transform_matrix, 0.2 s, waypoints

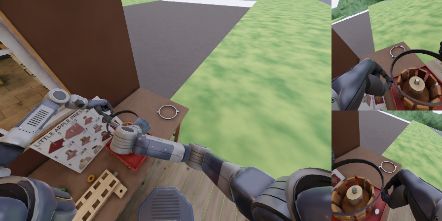R 411 142 291, 18 29 -94, 86 -51 1, 0, tips 16 36 124, 17 57 125, 7 45 63, -10 42 56, -22 42 51. L 514 315 294, -17 -30 -94, -86 51 0, 0, tips 16 -39 124, 16 -59 125, 6 -46 63, -10 -43 56, -22 -42 51. Base. Camera 111 2 801, 65 -2 -76, -2 -100 0
right matrix: 0.474 0.863 0.177 0.411 0.813 -0.506 0.290 0.142 0.339 0.007 -0.941 0.291; gripper: 0.000; thumb: 0.016 0.036 0.124; index: 0.017 0.057 0.125; middle: 0.007 0.045 0.063; ring: -0.010 0.042 0.056; little: -0.022 0.042 0.051
left matrix: -0.476 -0.863 -0.169 0.514 -0.810 0.505 -0.298 0.315 0.343 -0.005 -0.939 0.294; gripper: 0.000; thumb: 0.016 -0.039 0.124; index: 0.016 -0.059 0.125; middle: 0.006 -0.046 0.063; ring: -0.010 -0.043 0.056; little: -0.022 -0.042 0.051
base: 0.000 0.000 0.000

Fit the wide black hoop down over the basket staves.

right matrix: 0.512 0.840 0.180 0.398 0.792 -0.543 0.281 0.155 0.334 -0.001 -0.943 0.273; gripper: 0.001; thumb: 0.019 0.067 0.108; index: 0.022 0.026 0.108; ring: -0.011 0.042 0.056
left matrix: -0.518 -0.835 -0.185 0.509 -0.786 0.550 -0.282 0.323 0.337 0.000 -0.942 0.276; thumb: 0.020 -0.070 0.108; index: 0.023 -0.027 0.108
